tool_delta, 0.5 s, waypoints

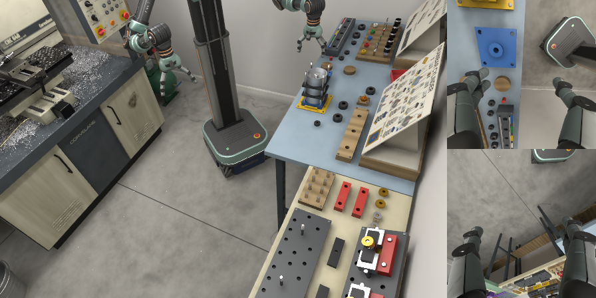R -314 769 1082, 7 99 -10, 91 -2 42, 126, tips 0 -75 146, 12 74 147, -12 74 147. L 314 881 1391, -1 100 1, -87 -1 49, 106, tips 0 62 146, 12 -61 147, -12 -61 147. Base. Camera 1866, -11 74 66, 99 15 0

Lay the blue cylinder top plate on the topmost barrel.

R500500500500500500500 L535435557501500500504t500503499i500498500m500498500
